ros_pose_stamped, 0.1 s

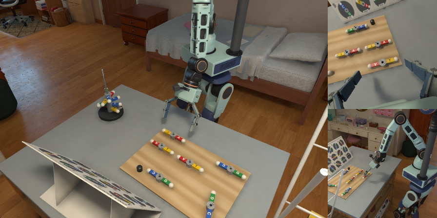R 418 300 913, 47 15 -87, 31 -95 1, 138. Base. Camera 892 942 1641, -42 -66 -63, -84 55 -2
pose: {position: {x: 0.4184, y: 0.2999, z: 0.9130}, orientation: {x: -0.954, y: -0.154, z: -0.254, w: 0.037}}
gripper: {position: 0.1380}
base: {forward: 0.0000, left: 0.0000, turn_left: 0.000}

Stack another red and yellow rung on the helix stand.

pose: {position: {x: 0.4200, y: 0.3014, z: 0.9108}, orientation: {x: -0.954, y: -0.158, z: -0.254, w: 0.038}}
base: {forward: 0.0002, left: 0.0000, turn_left: 0.000}
